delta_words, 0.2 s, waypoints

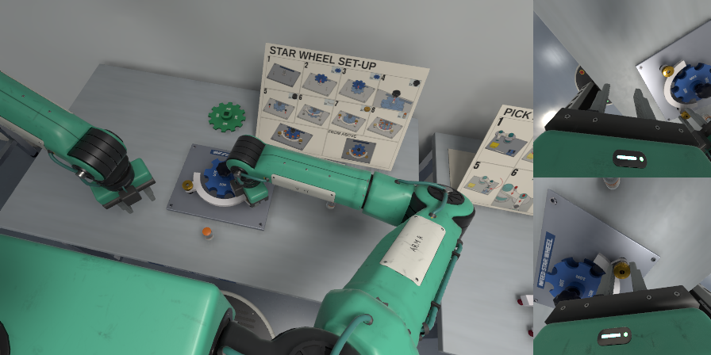R -36 772 354, 1 100 0, 46 0 -89, 28. L -293 678 300, 0 100 1, 82 0 57, 45. Base. Camera 825, 1 88 47, 100 -1 0

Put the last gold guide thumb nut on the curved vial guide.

R down 1 away 1 cw 30 close 27 L right 0 B500500500
